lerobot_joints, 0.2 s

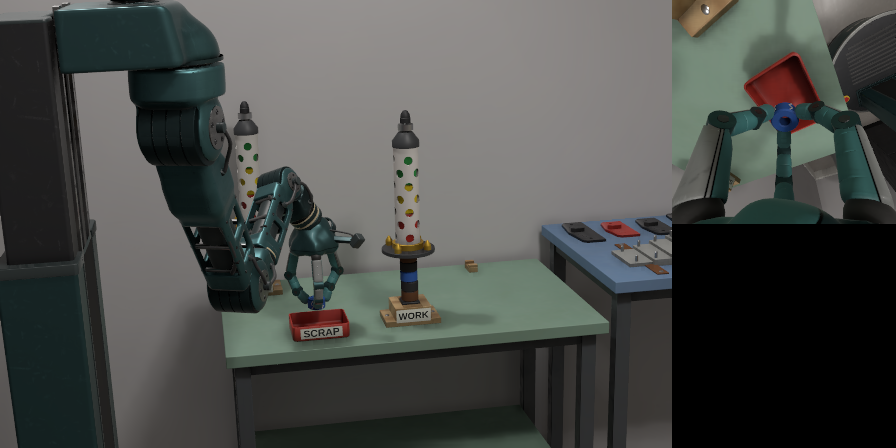R joints -69 26 96 -23 -88 -149, 296 429 70, 0 0 -100, -86 -51 0, 28, tips 0 -22 152, 20 12 152, -19 11 152. Torso joints 572. Base. Camera 130 -1428 721, 11 96 -26, 99 -12 -4
{"j1.pos": -68.6, "j2.pos": 25.8, "j3.pos": 95.6, "j4.pos": -23.3, "j5.pos": -88.0, "j6.pos": -148.6, "grip.pos": 19, "thumb_x.pos": 0.0, "thumb_y.pos": -21.6, "thumb_z.pos": 152.0, "index_x.pos": 20.4, "index_y.pos": 11.8, "index_z.pos": 151.8, "middle_x.pos": -18.5, "middle_y.pos": 10.7, "middle_z.pos": 151.8, "t1.pos": 571.6, "forward.pos": 0.0, "left.pos": 0.0, "turn_left.pos": 0.0}

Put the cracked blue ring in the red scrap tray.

{"j1.pos": -68.5, "j2.pos": 24.5, "j3.pos": 92.5, "j4.pos": -23.4, "j5.pos": -83.7, "j6.pos": -146.8, "grip.pos": 9, "thumb_x.pos": 0.0, "thumb_y.pos": -11.8, "thumb_z.pos": 148.1, "index_x.pos": 7.4, "index_y.pos": 4.8, "index_z.pos": 145.8, "middle_x.pos": -6.6, "middle_y.pos": 3.7, "middle_z.pos": 146.2, "t1.pos": 571.7, "forward.pos": -0.2, "left.pos": 0.0, "turn_left.pos": 0.0}
